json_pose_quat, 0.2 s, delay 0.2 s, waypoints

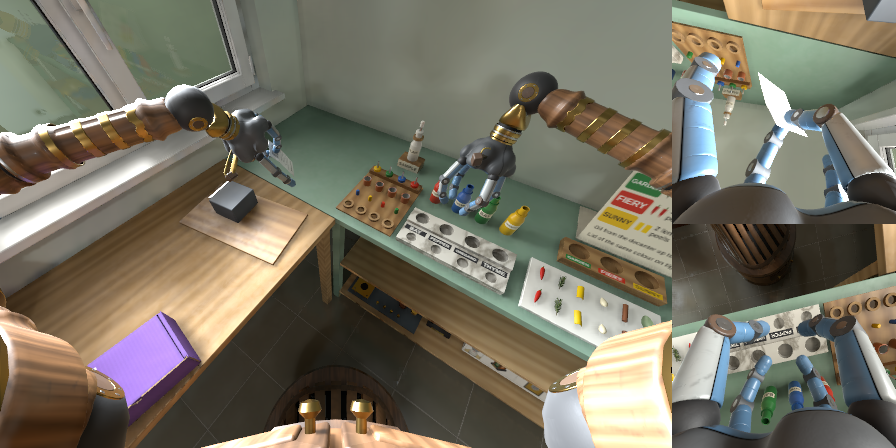R 590 -347 1046, -23 25 -94, 97 -3 -25, 62, tips 0 -41 179, 41 0 179, 0 41 179, -41 0 179. L 745 182 1106, 57 -35 -74, -19 82 -54, 0, tips 0 15 177, 116 0 177, 0 -1 175, -115 0 177. Base. Head 0 52. Camera 112 0 1559, 61 0 -79, 0 -100 0
{"right": {"position": [0.590, -0.347, 1.046], "rotation": [0.174, -0.717, -0.674, -0.003], "gripper": 0.062, "thumb": [0.000, -0.041, 0.179], "index": [0.041, 0.000, 0.179], "middle": [0.000, 0.041, 0.179], "ring": [-0.041, 0.000, 0.179]}, "left": {"position": [0.745, 0.182, 1.106], "rotation": [0.266, -0.172, 0.917, -0.242], "gripper": 0.000, "thumb": [0.000, 0.015, 0.177], "index": [0.116, 0.000, 0.177], "middle": [0.000, -0.001, 0.175], "ring": [-0.115, 0.000, 0.177]}, "base": [0.000, 0.000, 0.000], "head": [-0.001, 0.907]}

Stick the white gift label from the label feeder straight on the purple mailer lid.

{"right": {"position": [0.590, -0.349, 1.045], "rotation": [0.174, -0.715, -0.677, -0.006], "middle": [0.000, 0.041, 0.178]}, "left": {"position": [0.728, 0.066, 1.099], "rotation": [0.296, -0.281, 0.892, -0.196], "thumb": [0.000, 0.008, 0.173], "index": [0.116, 0.000, 0.176], "middle": [0.000, 0.007, 0.170]}, "base": [0.000, 0.000, -0.001], "head": [-0.003, 0.907]}
